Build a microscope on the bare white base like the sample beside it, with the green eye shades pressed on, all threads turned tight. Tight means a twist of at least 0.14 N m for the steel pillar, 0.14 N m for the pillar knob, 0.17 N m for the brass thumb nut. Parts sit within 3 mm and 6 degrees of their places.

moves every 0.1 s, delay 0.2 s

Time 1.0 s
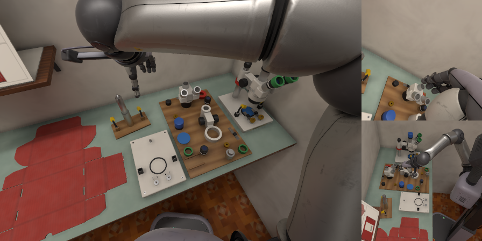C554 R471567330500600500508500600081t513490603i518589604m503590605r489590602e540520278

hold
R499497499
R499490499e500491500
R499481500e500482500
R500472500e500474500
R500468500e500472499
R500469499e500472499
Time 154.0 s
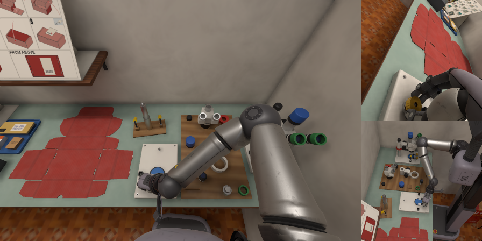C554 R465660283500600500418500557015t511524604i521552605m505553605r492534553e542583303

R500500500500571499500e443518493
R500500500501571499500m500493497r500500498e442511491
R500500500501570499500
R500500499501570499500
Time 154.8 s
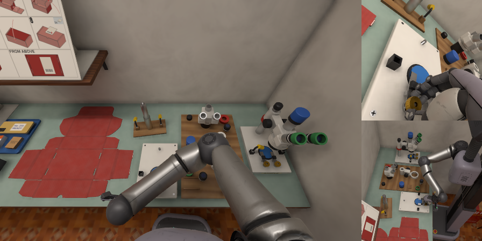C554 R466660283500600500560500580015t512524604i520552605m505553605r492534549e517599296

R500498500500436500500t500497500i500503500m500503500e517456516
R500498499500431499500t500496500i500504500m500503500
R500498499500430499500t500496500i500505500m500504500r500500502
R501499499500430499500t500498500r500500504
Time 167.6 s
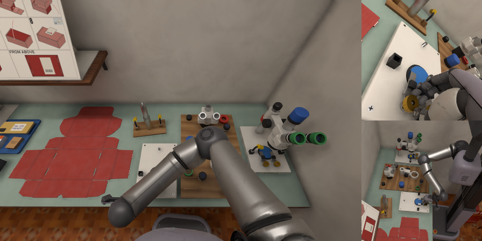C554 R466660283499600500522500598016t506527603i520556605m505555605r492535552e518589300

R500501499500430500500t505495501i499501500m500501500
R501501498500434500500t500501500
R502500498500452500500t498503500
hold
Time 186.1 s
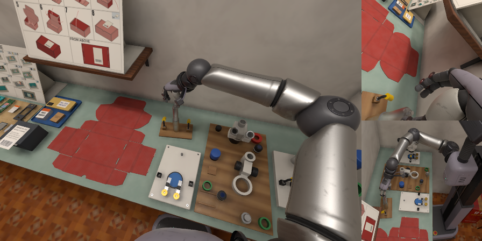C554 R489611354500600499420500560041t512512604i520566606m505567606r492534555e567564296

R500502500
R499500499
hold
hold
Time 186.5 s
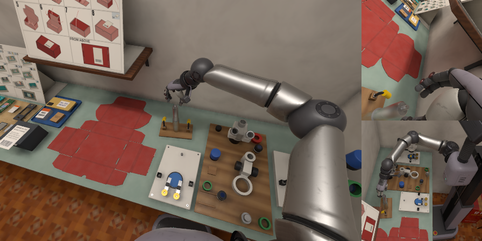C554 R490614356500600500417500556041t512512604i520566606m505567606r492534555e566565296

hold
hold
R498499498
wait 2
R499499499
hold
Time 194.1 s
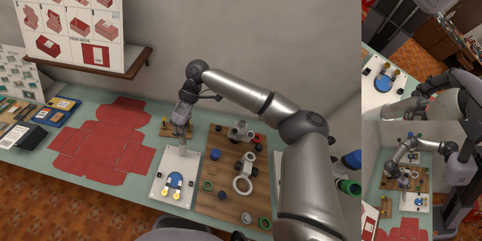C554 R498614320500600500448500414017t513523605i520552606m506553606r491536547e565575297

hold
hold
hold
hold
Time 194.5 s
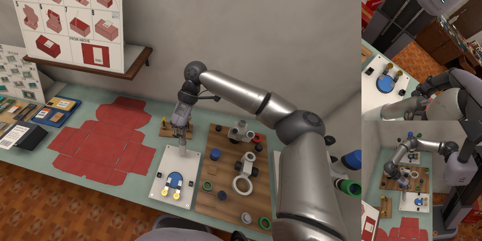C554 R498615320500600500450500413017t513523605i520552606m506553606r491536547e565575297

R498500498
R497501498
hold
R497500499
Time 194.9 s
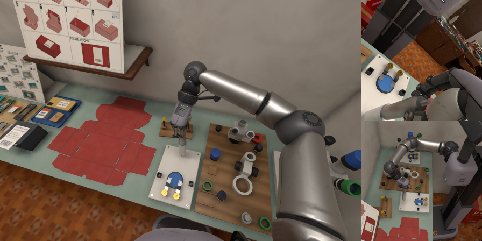C554 R498615320500600500450500413017t513523605i520552606m506553606r491536547e565575297

hold
hold
hold
hold
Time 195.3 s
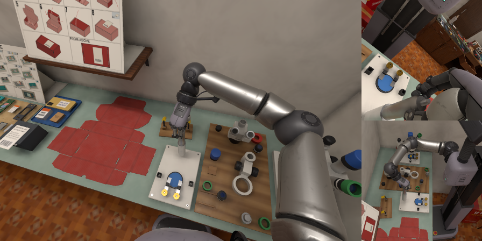C554 R497616320500600500450500413017t513523605i520552606m506553606r491536547e564576298

R500500499
R500502499
R500505499
R499507499e499508500
R499507499e499509500
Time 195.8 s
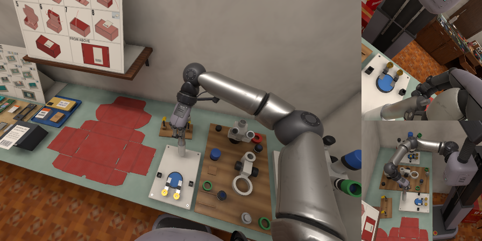C554 R497617320500600500450500413017t513523605i520552606m506553606r491536547e564576298

Re501505499
R499502499
hold
hold
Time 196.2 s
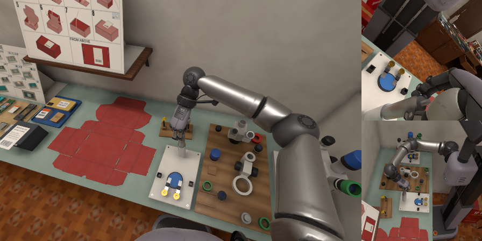C554 R497619320500600500450500413017t513523605i520552606m506553606r491536547e564578297

hold
R499500499t502521493i499489497m499488495
R499502499500504500500
R499503499500523500500t502520494i499490497m499489495
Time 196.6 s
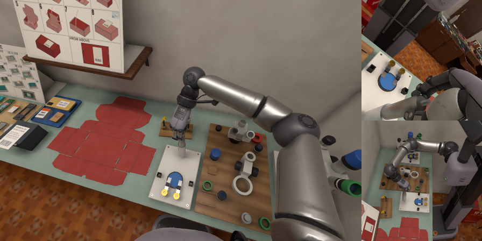C554 R497619320500600500450500413017t513523605i520552606m506553606r491536547e564578298

R500501499500545500500t502519494i498491497
R499499500501561500500m499491496e545497474
R500499500500567500500
R500499501500569500500e542489469
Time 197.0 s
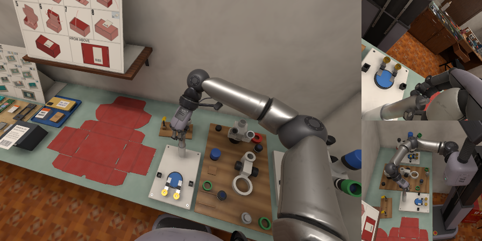C554 R497620320500600500426500433017t513522605i522552606m505552605r491536547e573577293

R500499501500569501500e535485472
R500499500500566501500
R500499500500562501500e516487485
R500499500500560501500e508495493
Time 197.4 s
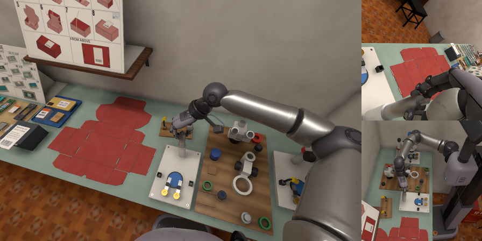C554 R498621321501600500400501507017t513523605i521553606m505553605r491536547e585573284

R501499500500561501500t501518494m500491496
R501499499501564500500
R501499499501567500500e474502523
R501499499501570500500
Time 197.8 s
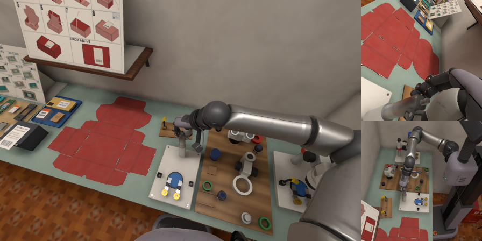C554 R498621320500600499429501570017t512523604i521553606m505553606r491536547e586572284

R501499499501571500500
R501500499501550499500t501509498i499494498m500494498
R501500499501507498500t500501500i500499500m500499500e495501504
R501500499501466499500t500499500i500502500m500502500
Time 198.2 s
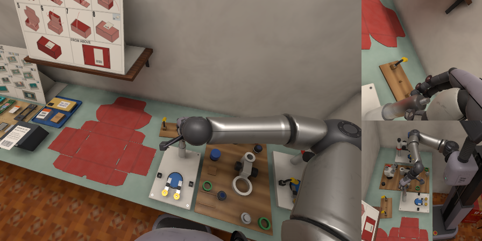C554 R498622320499600499500501600017t512524604i521553606m505554606r491536547e573573293

R501500499500442499500t500498500i500503500m500503500
R500500499500434500500t499497500i500504500m500504500
R498499499501433500500t500494500i500509499m500507500r500499502
R497499499501435501500i499509499r500499504
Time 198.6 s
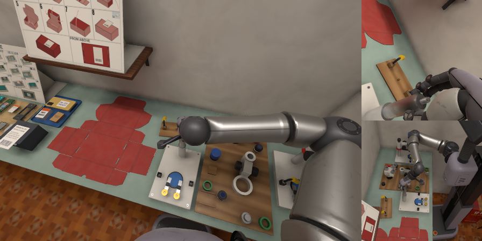C554 R498621320500600499467501594022t512521605i522557606m505556606r491536547e582571287

R498498501501438501500i498506499r501498506
R498498501501440501500i498501500m501502500r501499505
R498498501501439501500i499498500r500499505
R498499500500436501500t500503500m501497500e481518517
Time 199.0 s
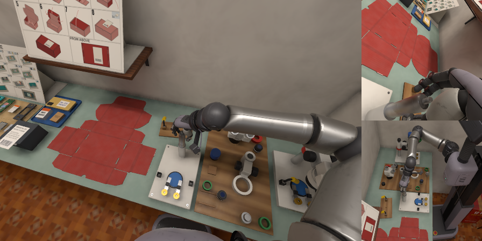C554 R498621320501600499416502554034t512516605i521565605m505562606r491534550e587569283

R498499499500434501500t500506500i500494500m500494500r500500502
R498499498499431502500
R498499498500430502500t500505500i500495500m500494500e458511529
R498498499500431501500t500504500i500494500m500494500
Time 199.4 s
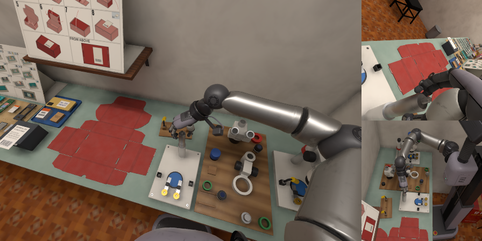C554 R498621320501600500403501475028t513519605i520561606m505559606r491534555e579575290

R498499499500462501500t500504500i500494500m500499499
R499499499500507500500t500499500i500494500e505502497
R500499498500544500500t500502499i500499499m500497499
R501499498500563500500t500509498i499496499m500494499r500500499
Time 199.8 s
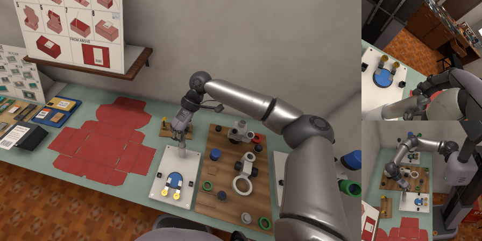C554 R498622320500600500437500422021t513522605i520555606m505555606r492534555e570577295

R500499499500567500500t501515496i499495498m500492498r500500497e541489471
R499499500500568500500t502515496i499494498m499491497
R499499500500565501500t502515496i499493498m499489496e526480476
R499499499501561501500t502517495i498492498m499488495r500500498e518480482
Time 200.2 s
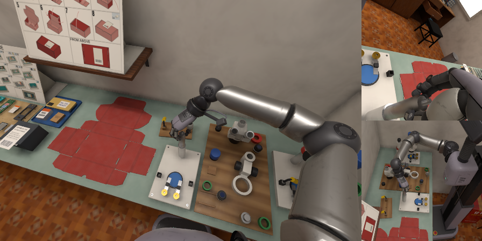C554 R498621320501600500402501480018t512523604i520554605m506555606r492534554e583573287

R499499499501558501500t502516495r500500498
R499499499501558501500r500500498e500494499
R499499500501560501500r500500498
R499499500501563501500e483503517
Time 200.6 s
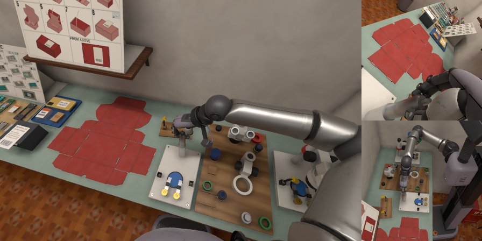C554 R498621320501600499413501549018t513524604i520554605m505555606r492534551e587567283

R500499500501567501500i499492497r500501498
R500499500501570500500e457502533
R500499500501569500500
R500499499502552499500
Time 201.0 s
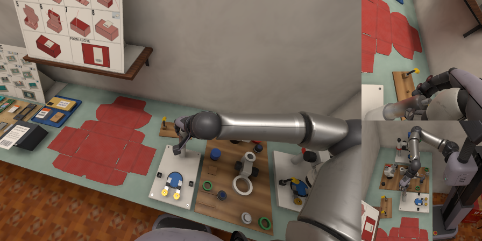C554 R498621320500600498469501595018t513524604i520554605m505555606r492534549e578567290

R500498499502530499500r500501499
Rt500511497i499494499m500490497
Ri499495499
Rm500490496r500501499
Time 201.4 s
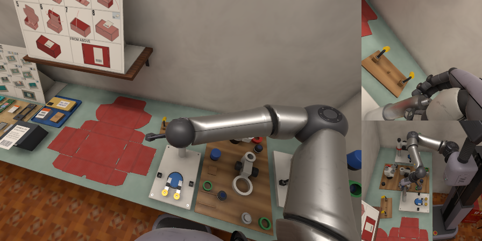C554 R498621320500600500523500597018t513524604i520553605m505555606r492535548e568568296

R500499498t500514496i499493498m500489495
R500499498500491500500t500508498i499496499m500493498
R500499498500470500500t500501500i500499500m500499500r500499500e524501486
R500499498499449500500t500499500i500501500m500501500r500499501
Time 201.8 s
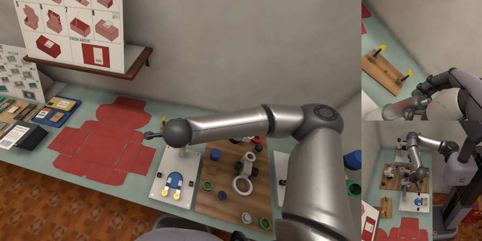C554 R498621320500600500525500597018t513523604i520554605m506555606r492536547e568568296

R500499498500436500500t500497500i500503500m500503500
R500499498500433500500t499496500i500504500m500504500e543502467
R499499498501434500500t499494500i500506500m500507500r500500501
R499499499501437501500i499507499m500507499r500499504e519485480
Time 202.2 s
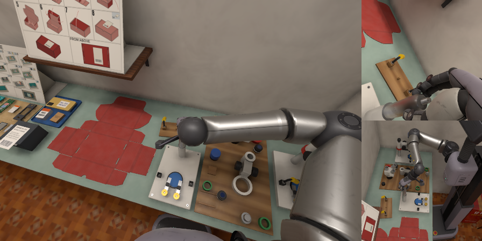C554 R498621320500600499469502595023t514521605i520557606m506557606r492535548e581568287

R499498501501441501500i499505500r500499505
R499497502501444502500i500502500m500501499r500499505
R498498502501444502500i500499500m500499500r500499504
R498499501501441501500m500498500
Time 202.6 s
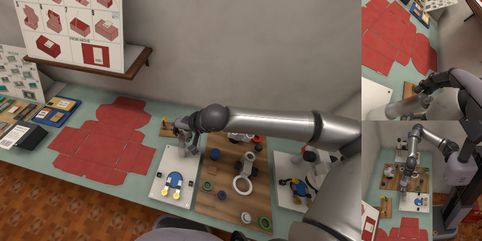C554 R498622320502600499413502550035t513516605i520564606m506565605r492534552e586564283

R498499500500438501500t500506500i500494500m500495500r500500502e479521521
R498499499500434501500m500495500
R497499498499431501500i500494500m500495500e461519530
R498499498500430501500t500505500i500494500m500495500
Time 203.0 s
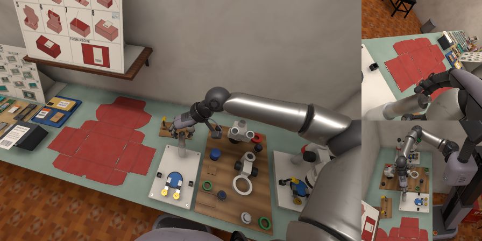C554 R498621321502600500400502493032t513517605i520562605m506562605r492534555e583568286

R498499498499443501500t500504500i500494500m500495500
R498499499500484501500t499500500i500494500m500495500
R499499499500527500500t499501499i500498499m500499499e519498489
R500499499501556499500t499509498i499496499m500498499r500500499
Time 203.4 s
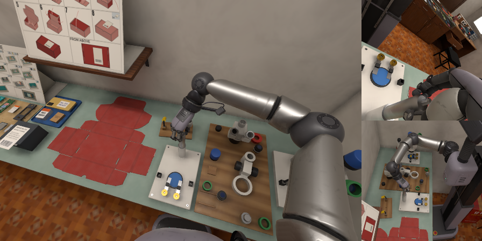C554 R498622320500600500434500425021t514522605i520555606m506556606r492534555e569573295

R500499499501567500500t501517496i499494498m499496498r500500497e543489470
R499499499500569501500t502519494i498491497m499492497
R498499500500567501500
R498499500500560501500t503517495i498489497m500490497r500500498e513454480
